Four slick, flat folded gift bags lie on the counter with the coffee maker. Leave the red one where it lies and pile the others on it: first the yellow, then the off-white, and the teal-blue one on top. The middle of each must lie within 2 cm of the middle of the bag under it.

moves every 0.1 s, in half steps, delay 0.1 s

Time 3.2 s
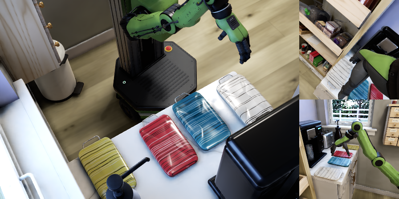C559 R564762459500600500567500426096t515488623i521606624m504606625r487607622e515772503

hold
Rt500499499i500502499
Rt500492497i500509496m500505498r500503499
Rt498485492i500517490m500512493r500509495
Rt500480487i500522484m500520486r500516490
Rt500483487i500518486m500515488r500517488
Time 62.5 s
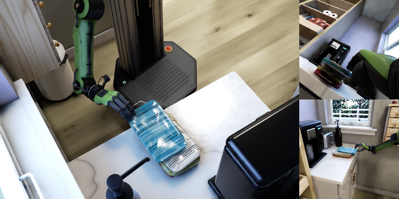C559 R472796415568544441533410471028t515525624i521568626m504568625r488569622e438752501

R473484514501492502500t500497500i500503500m500503500r500503500
R486478507500492500500
R496474501497492499500
R509482497
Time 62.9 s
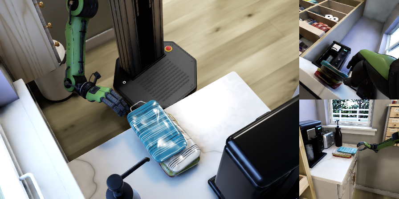C559 R467793417571544445535410473032t515523624i521570626m504571625r488572622e433749502

R516490492499500498500
R521496488499502498500
R524498485499504498500
R526498482499506498500
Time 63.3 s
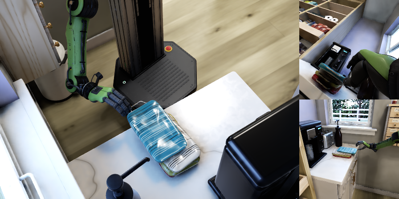C559 R471791415571543445534410474033t515523624i521571626m504571625r488572622e433749502

R526500482499506498500
R524500485500506500500
R524500485500506500500
R524498485500506500500
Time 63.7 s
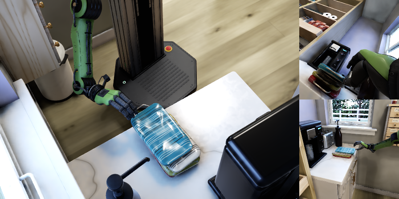C559 R476791412569542442532409473033t515522624i521571626m504571625r488572622e436750501

R524500485
R519500489500504500500
R514500491
R507500495500502500500
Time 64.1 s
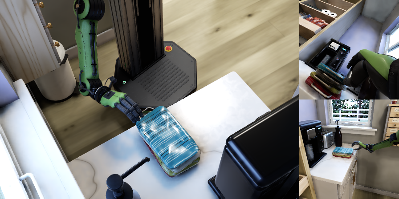C559 R481791409567542439531409472033t515522624i521571626m504571625r488572622e439751500

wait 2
R500498500
hold
R495494504501498502500
R490488508499494503500t500497500i500503500m500503500r500503500
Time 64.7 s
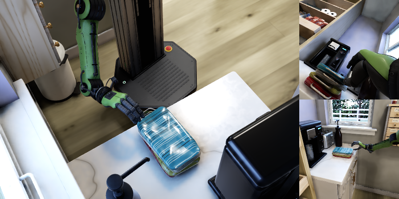C559 R481791408567542439531409471033t515522624i521571626m504571625r488572622e439751500

R488480515499490503500
R494474524499486503500t500496500i500504500m500504500r500503500
R505470537498480501500t500494500i500506500m500506500r500506500
R518468549497476499500t500496500i500504500m500504500r500503500
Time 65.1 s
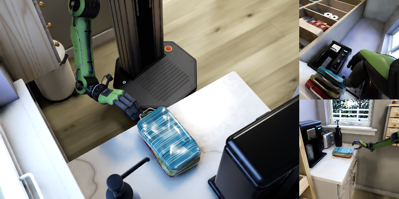C559 R479787411571543444535410474039t515520624i521574626m504574625r488575622e433749501

R527468558499472496500t500490500i500510500m500510500r500510500
R534468564501472496500t500496500i500503500m500503500r500503500
R534466566502472493500t500490500i500510500m500510500r500510500
R534466566502472493500t500497500i500502500m500502500r500503500
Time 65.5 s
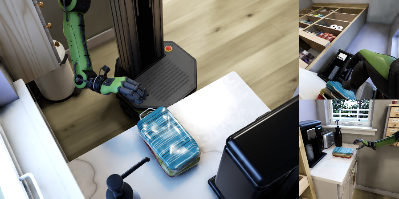C559 R485780424581542458538409482056t515512624i521582626m504583625r488583622e425746505

R533468563502474493500t500490500i500510500m500510500r500510499
R531470557500478494500t500497500i500503499m500502500r500503499
R523476547501482496500t500490500i500510499m500510500r500510500
R516484533501488497500t500490500i500509500m501509500r500509500
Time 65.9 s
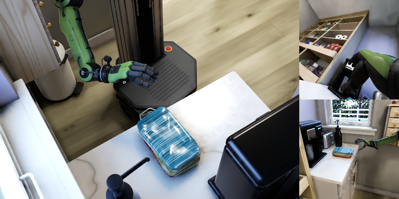C559 R493773438589538474536407488071t515504624i521590626m503590625r488591621e419744508

R508492516501494497500
hold
Rm500501500
R500498500
